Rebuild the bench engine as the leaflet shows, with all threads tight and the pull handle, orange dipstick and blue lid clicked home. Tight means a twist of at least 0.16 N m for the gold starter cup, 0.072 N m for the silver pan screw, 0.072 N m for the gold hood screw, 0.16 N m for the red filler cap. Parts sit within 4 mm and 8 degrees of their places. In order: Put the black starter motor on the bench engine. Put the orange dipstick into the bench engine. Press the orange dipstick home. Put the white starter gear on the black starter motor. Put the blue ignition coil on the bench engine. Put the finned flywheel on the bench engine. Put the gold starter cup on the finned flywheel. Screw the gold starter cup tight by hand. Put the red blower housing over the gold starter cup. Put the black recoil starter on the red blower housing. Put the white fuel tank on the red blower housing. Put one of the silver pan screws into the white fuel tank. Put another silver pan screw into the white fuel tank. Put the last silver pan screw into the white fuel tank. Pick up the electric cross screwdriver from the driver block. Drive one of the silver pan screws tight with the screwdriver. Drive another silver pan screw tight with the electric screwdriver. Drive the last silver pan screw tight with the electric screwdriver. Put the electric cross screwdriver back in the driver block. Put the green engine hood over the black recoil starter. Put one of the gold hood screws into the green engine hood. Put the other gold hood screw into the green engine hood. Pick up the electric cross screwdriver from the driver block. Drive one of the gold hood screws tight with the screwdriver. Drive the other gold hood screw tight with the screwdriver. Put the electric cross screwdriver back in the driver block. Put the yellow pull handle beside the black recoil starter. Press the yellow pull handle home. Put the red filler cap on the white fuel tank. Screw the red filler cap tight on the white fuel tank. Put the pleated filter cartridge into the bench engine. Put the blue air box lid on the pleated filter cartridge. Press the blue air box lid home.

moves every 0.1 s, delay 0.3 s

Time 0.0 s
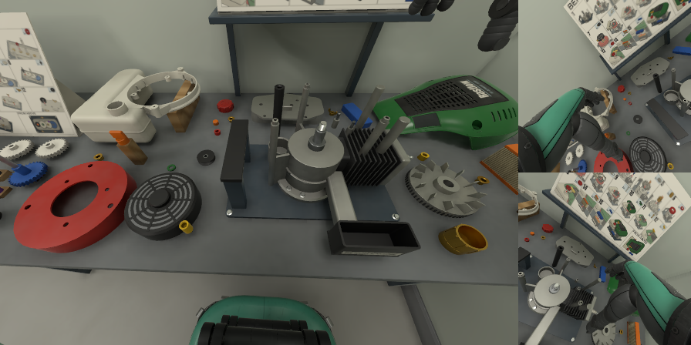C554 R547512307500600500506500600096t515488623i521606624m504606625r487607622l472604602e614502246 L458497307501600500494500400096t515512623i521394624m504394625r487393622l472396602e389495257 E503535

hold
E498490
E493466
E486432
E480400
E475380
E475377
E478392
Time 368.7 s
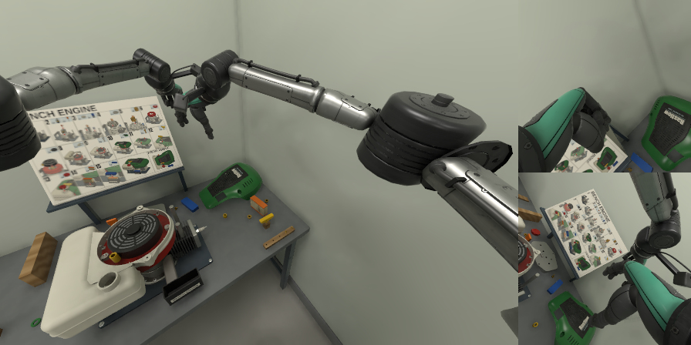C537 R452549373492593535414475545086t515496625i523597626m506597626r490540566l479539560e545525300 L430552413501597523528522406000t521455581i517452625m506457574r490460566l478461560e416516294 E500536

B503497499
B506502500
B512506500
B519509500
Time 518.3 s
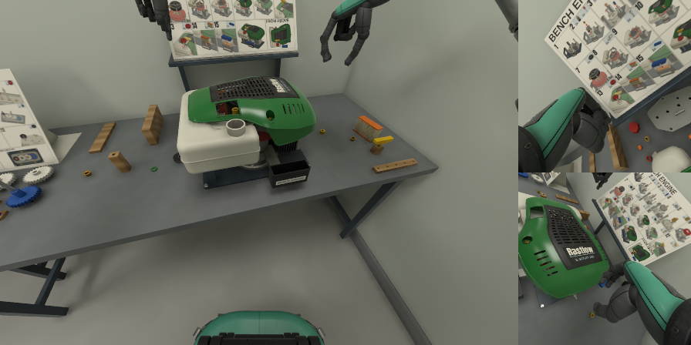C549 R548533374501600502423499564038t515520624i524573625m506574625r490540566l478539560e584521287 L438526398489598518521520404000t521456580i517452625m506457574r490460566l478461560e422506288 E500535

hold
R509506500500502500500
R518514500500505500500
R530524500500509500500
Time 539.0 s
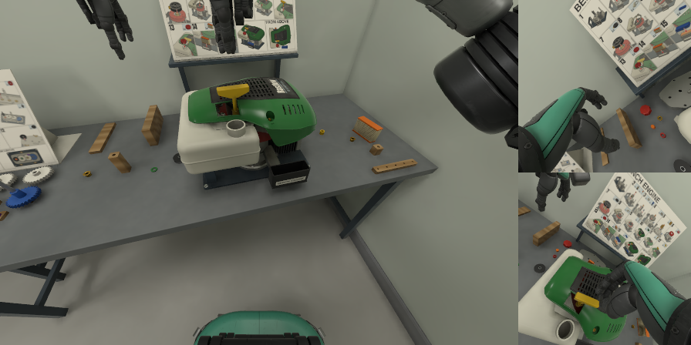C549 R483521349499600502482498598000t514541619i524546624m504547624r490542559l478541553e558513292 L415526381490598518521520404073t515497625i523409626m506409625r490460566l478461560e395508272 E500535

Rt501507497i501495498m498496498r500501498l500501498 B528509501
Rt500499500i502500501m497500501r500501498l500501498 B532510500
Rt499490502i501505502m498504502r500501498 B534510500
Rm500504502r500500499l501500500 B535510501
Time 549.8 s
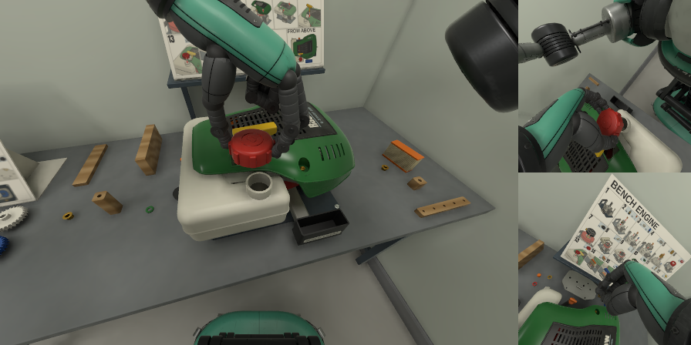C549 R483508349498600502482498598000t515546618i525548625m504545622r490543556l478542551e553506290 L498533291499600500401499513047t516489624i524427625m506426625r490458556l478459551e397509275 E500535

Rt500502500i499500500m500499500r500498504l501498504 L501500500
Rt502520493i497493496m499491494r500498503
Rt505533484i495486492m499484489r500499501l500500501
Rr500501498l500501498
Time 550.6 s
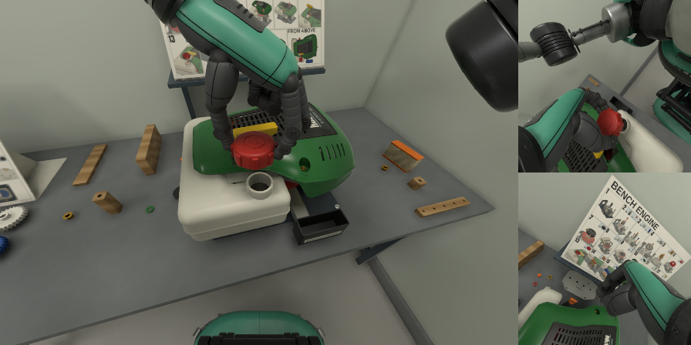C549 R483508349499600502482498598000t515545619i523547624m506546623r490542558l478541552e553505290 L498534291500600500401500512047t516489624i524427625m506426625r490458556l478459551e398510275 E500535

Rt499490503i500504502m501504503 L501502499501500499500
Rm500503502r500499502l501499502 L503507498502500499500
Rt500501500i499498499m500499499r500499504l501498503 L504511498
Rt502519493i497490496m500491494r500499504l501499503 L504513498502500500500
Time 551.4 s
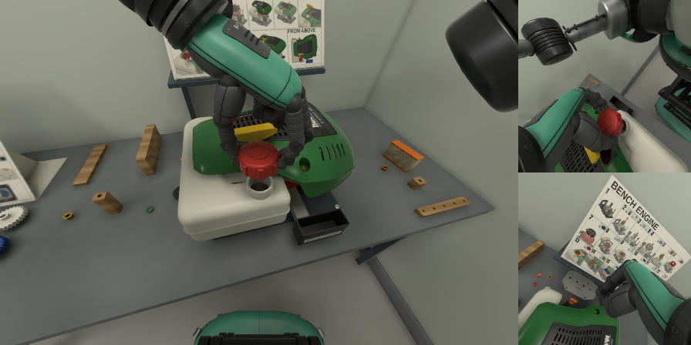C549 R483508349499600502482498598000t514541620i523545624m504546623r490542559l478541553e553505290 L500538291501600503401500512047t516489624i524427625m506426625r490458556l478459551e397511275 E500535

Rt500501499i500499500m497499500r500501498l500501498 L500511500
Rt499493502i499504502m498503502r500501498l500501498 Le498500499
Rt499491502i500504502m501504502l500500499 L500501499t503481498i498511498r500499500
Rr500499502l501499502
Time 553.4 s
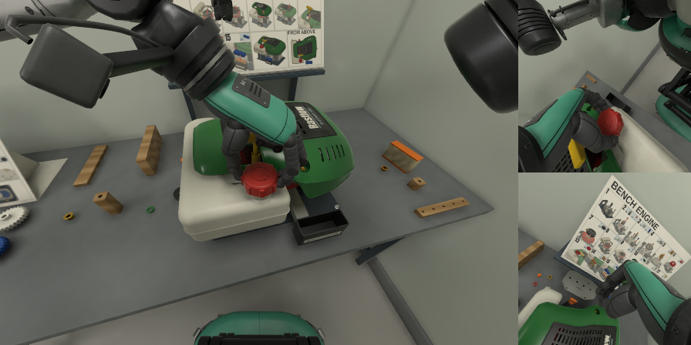C549 R483509349499600502482498598000t514540620i523546624m505547624r490542559l478540553e553506290 L501549291501600503401500511048t516489624i524427625m506426625r490457556l478459551e396515276 E500535

Rt501504498i503496499m498497499r499501498l500501498 L500505499t499481498
Rt500496501i505500501m499501501r499501498l500501498 L500504499
Rt500490502i502503501m502504502 L500502500
Rr500500501l501500501
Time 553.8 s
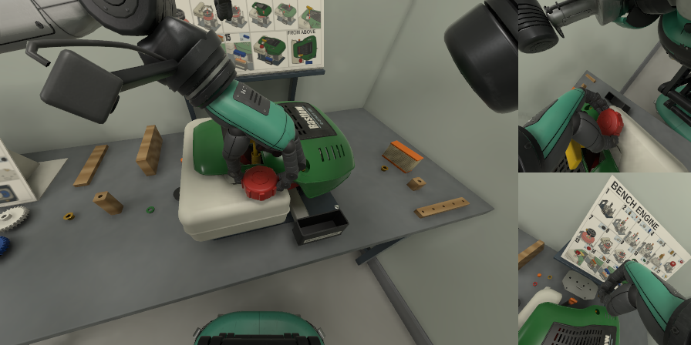C549 R483509349499600502482498598000t514543620i519549625m506547624r490543557l478541552e553506290 L501550291501600503401500511048t516489624i524427625m506426625r490457556l478459551e396516276 E500535

Ri500501501r500499503l501499503
Rt501514495i498492497m499493496r500498504
Rt504529487i495484493m499485491r500499502
Rt505534483i495482491m499483489r500500499l501500500
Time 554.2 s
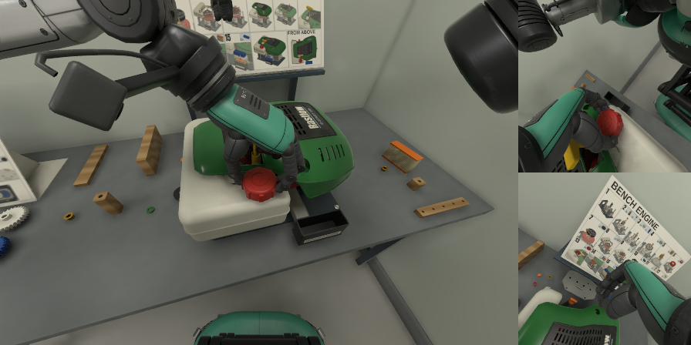C549 R483509349499600502482498598000t514536621i524551626m505550625r490543556l478542551e553506290 L500551291501600503401500511047t515489624i524427625m506426625r490457556l478459551e396516276 E500535

Rt504522489i496488494m500489493r500501497l500501498 L500501500500502500500
Rt502514494i498492496m498493496 L500501500498507500500
Rt500506497i500495498m498497498r500501498l500501498 L500501500497514501500e508504508
Rt500497501i501500500m500501501r500501498l500501498 L500502500498526501500
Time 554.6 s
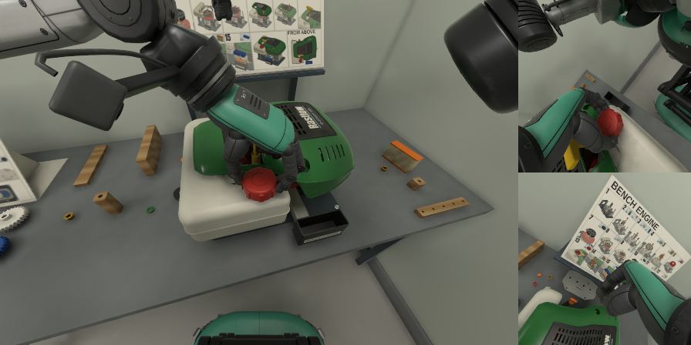C549 R483509349499600502482498598000t515544619i522547624m506547623r490542558l479541553e553506290 L500551291500600503401500511047t515489624i524427625m506426625r490457556l478459551e396516276 E500535

Rt499489503i502503502m502505503r500501498 L500502499500537501500
Rr500500501l500499501 L499502499500542500500e527511521
Rr500499503l501498503 L499501499499539500500
Rt501505498i499496498m500497498r500498504l501498504 L499501500499525500500
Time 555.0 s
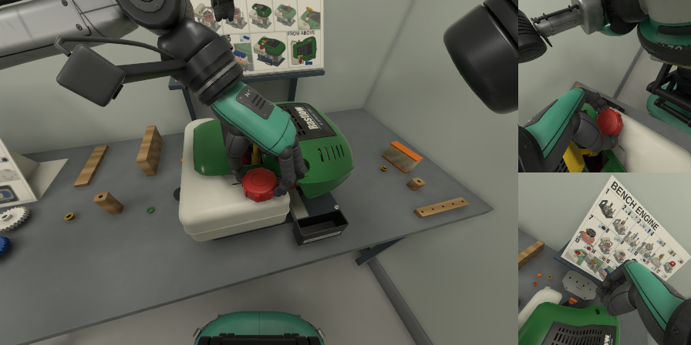C549 R483509349499600502482498598000t514544619i524548625m503547623r490543556l478542550e553506290 L500552291500600500405500531047t515489624i524427625m506426625r490457556l478459551e399518279 E500535

Rt503523491i496489495m500488493r500499503
Rt506535482i495484491m499482488r500500501l501500500 L500501500
Rt504527486i496489493m498487491r500501498l500501498
Rt503518491i498493496m497491494 Lt501486499i499508499m500505499
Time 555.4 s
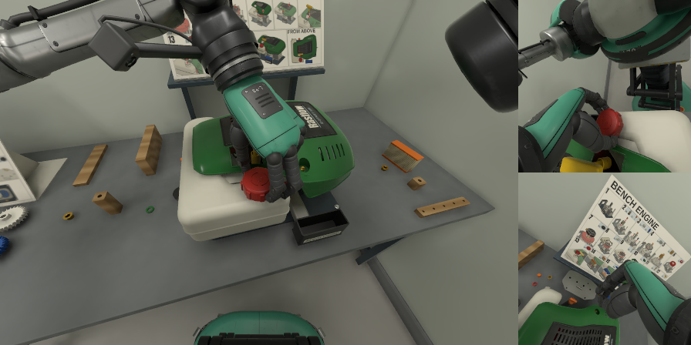C549 R483508349499600502482498598000t514538621i524546624m505549625r490542558l478541553e553506290 L500551290500600500433500574047t515489624i524427625m506426625r490457556l478459551e409522286 E500536

Rt502508496i501496498m497495497r500501497l500501498 Lt500496500i500502500m500502500
Rt501500499i501500500m497499499l500501498 Lt500501500i500499500m500499500
Rt500491502i501505502m497503502r500501498 L500501500500499500500t500501500i500499500m500499500
Rr500500499l501500500 Lt500502500i500498500m500498500
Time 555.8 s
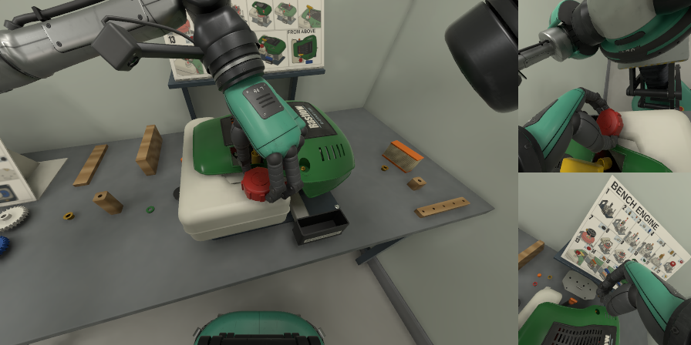C549 R483508349499600502482498598000t515544619i523547624m508548624r490543557l478542552e553506290 L500551290500600500433500574048t515489624i524427626m506426625r490457556l478459551e409522286 E500535

Ri501503501r500499502l501499502 Lt500502500i500498500m500497500
Rt501505499i499496499m500497498r500499504l501498503 L500500500500494500500t500505500i500491500m500491500r500501502l500501501
Rt503522491i496488495m499489493l500499503 L500500501501475500500t500508500i500488500m500489500l500501503e480493487
Rt505535482i494482490m499482488r500500501l500500501 L500500501501457500500t500508500r500502506l501502507
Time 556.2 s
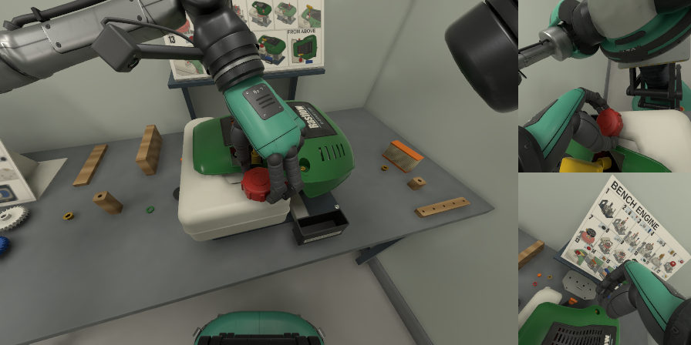C549 R483508349499600502482498598000t515536621i525551626m505551626r490543555l478542550e553506290 L500551290500600500432500574052t515491625i524425626m506424625r490457556l478459551e409522286 E500535

Rt504529484m500486491r499500498l500501499 L500499501500448500500r500501504e467483473
Rt503517491i496489494m501494496r499501497l500501498 L500499501500446499500t500496500i500504500m500504500r500501507l501501506
Rt501507496i499491497m499497499l500501498 L501498501501446499500t500496500i500504500
Rt499500499i500495499m499501501r500501498l500501498 L501498500501451499500t500496500i500504500m500505500e488474479
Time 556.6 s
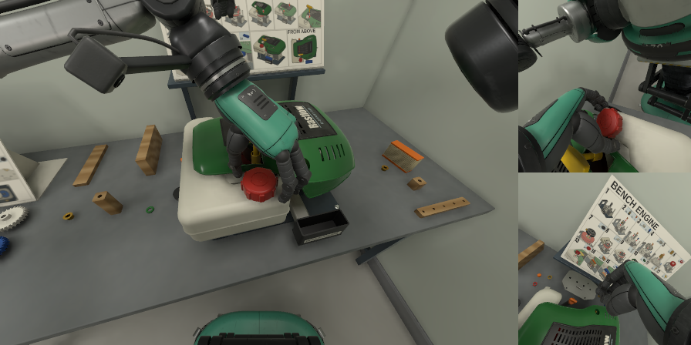C549 R483508349499600502482498598000t515547618i523548625m504543621r490542559l478541553e553506290 L500552291499600500408499539070t515499625i524413626m506413625r490459560l478461555e402519282 E500535

Rt498491502i501499500m500505503r500501498l500501498 L501498500501470499500t500496500i500504500m500505500
Rt498488503i500503501m501507504 L500499500500489499500t499496500i500505500m500505500
Rt498489503r500500501l501499501 Lt499496500m500505500
Rr500499503l501498503 Lt500496500i500505500m500505500
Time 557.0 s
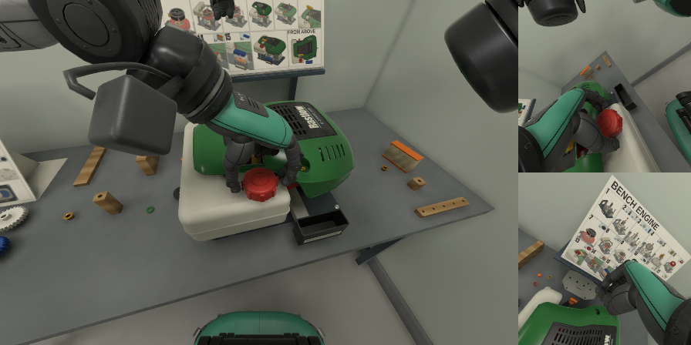C549 R483508349499600502482498598000t516546618i525549625m504543622r490543556l478542550e553506290 L500552292500600500405500468063t516495625i524417626m506418625r490460566l479461560e394510272 E500535

Rt500504499i499496499m500498499r500498504l501498504 Lt500496500i500505500m500505500
Rt503521492i496488495m500490494r500499503 L501499499500502500500t500501500i500506500m500505500
Rt505534484i494482491m499483489r500500501l500500501 L501500499500506500500t500501500i500501500m500505500
Rt505529484i495485491m499485490r500501499l500501499 L500501499500512500500t500495500i499502500m500501500
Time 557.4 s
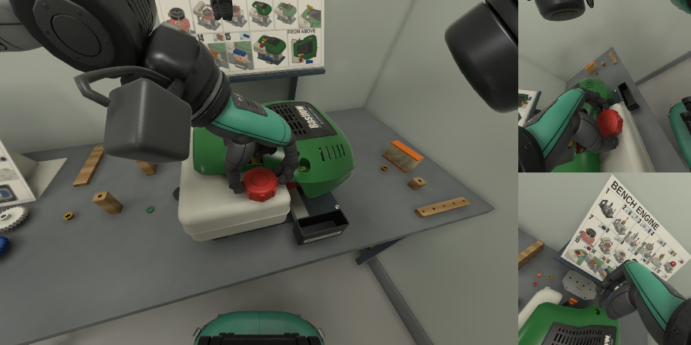C549 R483508349499600502482498598001t514535621i525552626m505550625r490543556l478542551e553506290 L500552292500600500407500464054t515492625i524422626m506424625r490460566l479461560e394508270 E500535

Rt503519490i496489494m499490493r500501497l500501498 L499501499500527501500t500487499i499504499m500503499r500500498l500499498
Rt501511494i499492496m499494496 L499501499500542501500t500481498i499508498m500505498r500500497l501500497
Rt500503498i500496499m498498499r500501498l500501498 L500501499500549501500t500482498i499509498m500507497e516521522
Rt498494501i500501501m499502501r500501498l500501498 L500501499500550500500t500481498i499512498m500510497r500500497l501499497
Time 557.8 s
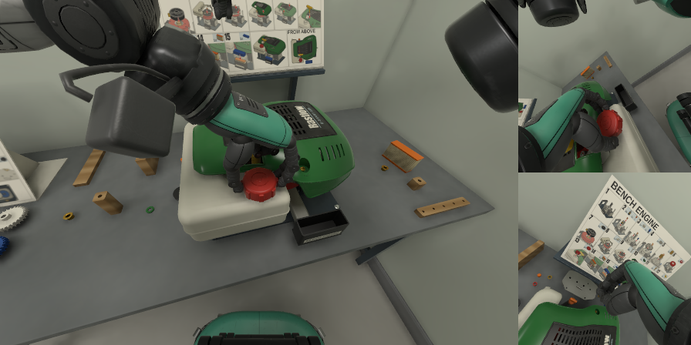C549 R483508349499600502482498598000t515545619i523548624m506546623r490542558l478541553e553506290 L500552291500600500403500477050t516491625i524425626m506427626r490460566l479461560e394510271 E500535

Rt498489503i500504502m501505503r500501498 L500500499499551500500r500500497l501500497e530513525
Rr500499500l501499501 L500500500499548500500
Rr500499503l501499503 L500500500500530500500t499481498i499511498r500500497l500500498
Rt501512496i498493497m500494496r500498504l501498504 L500500500500511500500
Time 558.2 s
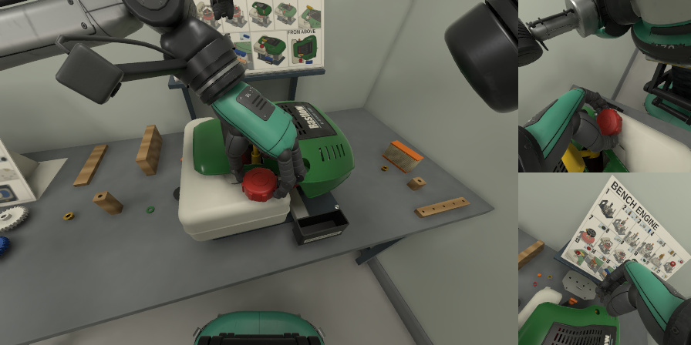C549 R483508349499600502482498598000t515543619i525549625m504546623r490544555l478542550e553506290 L500552291500600500411500546048t516489624i524426625m506427625r490460562l479460556e400519280 E500535

Rt504528488i495485493m499486491l501499502 L500500500500502501500t497481498m500509498r500499497l500500498
Rt505533483i494483491m499483489r499500500 L500500501
Rt504525487i495489494m498487492r500501497l500501498 Ll500499498
Rt502516491i496494497m497491494 Lt499486498i499508498m500507498l500499499
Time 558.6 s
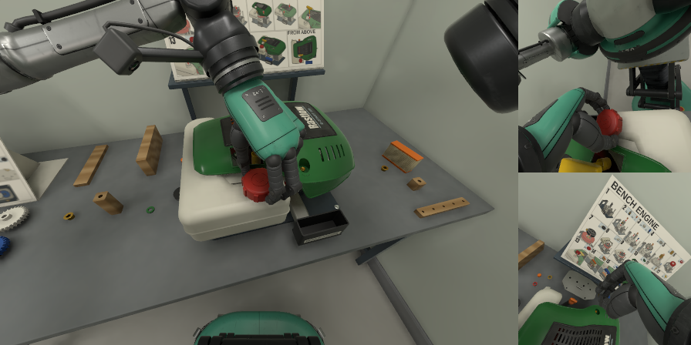C549 R483509349499600502482498598000t514541620i524547625m505548624r490542558l478541553e553506290 L500552290501600500433501574048t516489625i524426625m506427625r490460559l479460554e409522286 E500535

Rt501508495i499496498m497495497l500501498 Lt500495500i500503500m500502500l500500501
Rt500500499i501499500m497499500r500501498l500501498 L500500501501499500500t500501500i500499500m500499500r500500501
Rt499491502i501504502m497503502r500501498 Lt500501500i500499500m500499500
Ri501504502r499501499 Lt500502500i499498500m500498500
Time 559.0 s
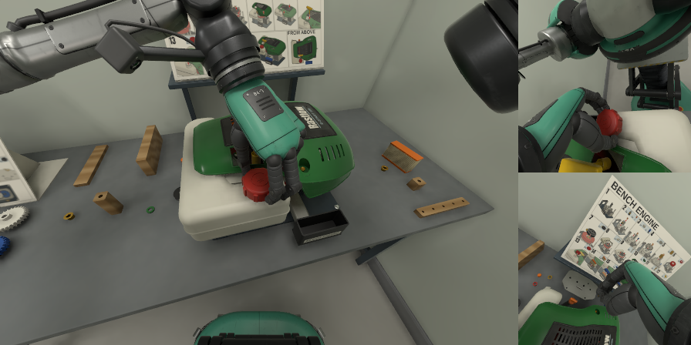C549 R483509349499600502482498598000t515544619i522548624m508548624r490542557l478541552e553506290 L500552291500600500433500574048t516489625i524426625m506427625r490459557l478460552e409522287 E500535

Rt500492502r500499502l501499502 L500500501500499500500t500502500i499498500m500498500
Rt501503499i499497499m500498499r500498504l501498504 L500500500500495500500t499505500i499493500m500493500r500500501l500500501
Rt503520492i497489495m499490494 L501500500500477500500t499508500i499487500m500488500r500502503l501501502e483494489
Rt505533484i495483491m499483489r500500501l500500501 L501500501500458500500i500490500r500502503l501502503
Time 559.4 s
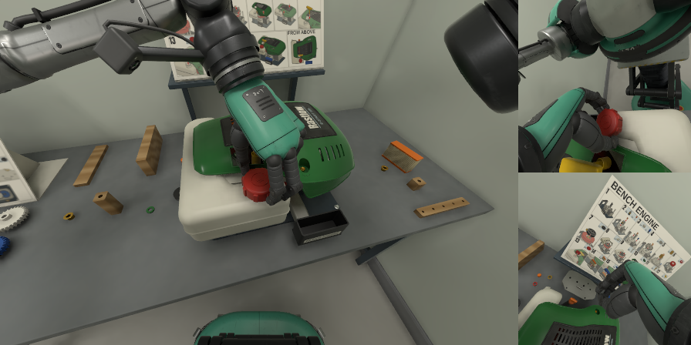C549 R483509349499600502482498598000t515538620i525551626m505550625r490543555l478542550e553506290 L500552291500600500433500574052t516491624i525424626m506425626r490459558l478460553e409521286 E500535

Rt504529484r500501499l500501499 L500499501500448500500i500495500r500502503e467483473
Rt503518491i496490494m501493495r500501497l500501498 L500499500501446499500t500497500i500502500m500505500r500499505l500500505
Rt501509495i500490496m499496498l500501498 L500498500501447499500i500503500m500505500l500499504
Rt500501499i501494499m499500501r500501498l500501498 L501499501501450499500t500496500i500503500m500505500e488473478
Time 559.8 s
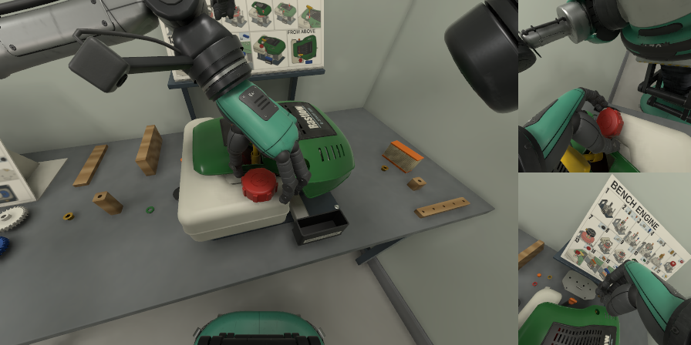C549 R483509349499600502482498598000t515547618i523548625m504544622r490542558l478541553e553506290 L500552291499600500409499541071t515498625i524412626m506413626r490461561l479462556e403519282 E500535

Rt498492502i499501501m500504503r499501498l500501498 L501499501500467499500t500496500i500504500m500505500
Rt498487504i500504502m502507504 Lt500496500m500505500
Rt498489503i500503501m501506503r500500501l501499501 Lt500496500i500504500m500505500
Ri500501500r500499503l501499503 Lt500496500i500504500m500506500
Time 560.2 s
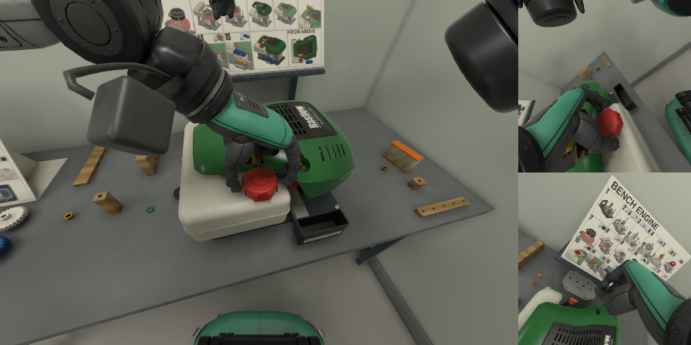C549 R483508349499600502482498598000t516547618i526548625m504543622r490543556l478542551e553506290 L500552292499600500403499475064t515495625i524414626m506418626r490460565l479461560e394509272 E500535

Rt500502500i499498499m500499499r500499504l501498504 L500500499500501500500t499501500i500504500m500506500
Rt502519493i497491496m499491494r500499503 L500500499500502500500i500505500m500506500
Rt505533484i495486492m499484489r500500501 L500500499500505500500i500505500m500501500
Rr500501498l500501498 L500500499500511500500i500506500m500500499
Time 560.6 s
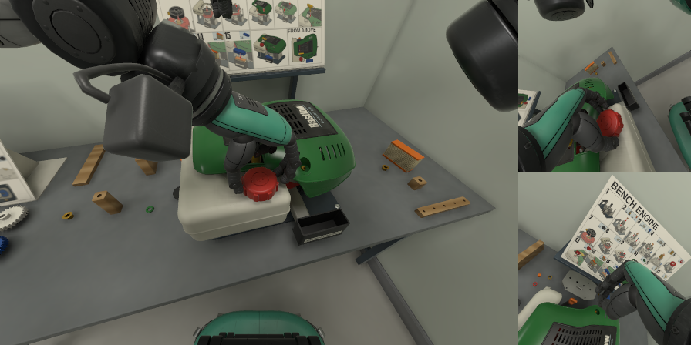C549 R483508349499600502482498598000t514536621i525550626m505549625r490543556l478541551e553505290 L500551291500600500407500464056t516492625i524419626m506424626r490460566l479461560e394507270 E500535

Rt504519491i498493496m501492496 L500501498500526501500i500506500
Rt501509496i500495498m500495498r500501497 L500501498500540501500i500507500
Rt500500499i500499500m499499500r500501498l500501498 L500501499500548500500t500497500i500502500m500502500
Rt498492502i500504502m498503502r500501498 L499501499499551500500t501490500i499505499m500505499r500500499l500500498e523517524
